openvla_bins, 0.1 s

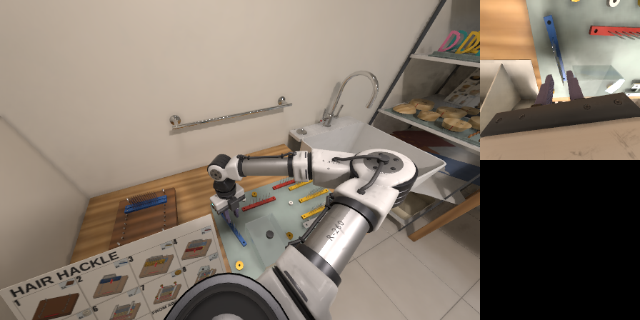R -29 211 597, 12 84 53, 80 -40 45, 26. Base. Camera 1418, 0 -75 -66

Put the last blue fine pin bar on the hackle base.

128 128 128 128 128 128 61 128 128 128
